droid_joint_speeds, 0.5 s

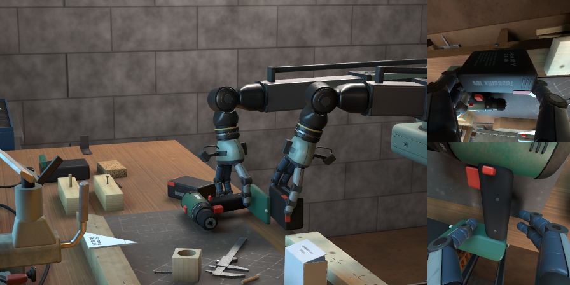R joints -4 89 257 11 -93 82, 706 -79 39, -8 18 -98, 21 -96 -19, 71, tips 0 -47 146, 12 42 147, -12 41 147. L joints -9 92 106 5 -75 -92, 640 58 75, 29 -14 -95, 19 98 -8, 109, tips 0 61 148, 12 -66 147, -12 -63 148. Torso joints 677. Camera 1273 1494 542, -30 -93 -21, -95 31 0

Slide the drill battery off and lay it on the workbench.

[0.03, 0.19, 0.001, -0.02, -0.14, 0.13, 0.21, 0.000, 0.005, 0.000, 0.000, 0.003, 0.000, 0.000, 0.005, -0.001, 0.02, 0.29, 0.014, 0.00, -0.29, 0.01, 0.26, 0.000, 0.000, 0.000, 0.000, 0.000, 0.000, 0.000, 0.000, 0.000, 0.000]
